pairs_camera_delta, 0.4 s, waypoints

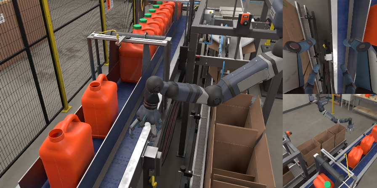R 15 175 1124, -15 84 52, -44 -53 73, 103, tips 0 -61 147, 58 0 147, 0 58 147, -58 0 147. Base. Camera 1538, -1 -84 -55

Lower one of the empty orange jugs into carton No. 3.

position x=-46 y=-37 z=-34 rotation rx=-6.8 ry=+20.3 rz=+18.6 grip=+1 thumb thumb_x=+0 thumb_y=+1 thumb_z=+0 index index_x=+2 index_y=+0 index_z=+0 middle middle_x=+0 middle_y=+2 middle_z=+0 ring ring_x=-2 ring_y=+0 ring_z=+0
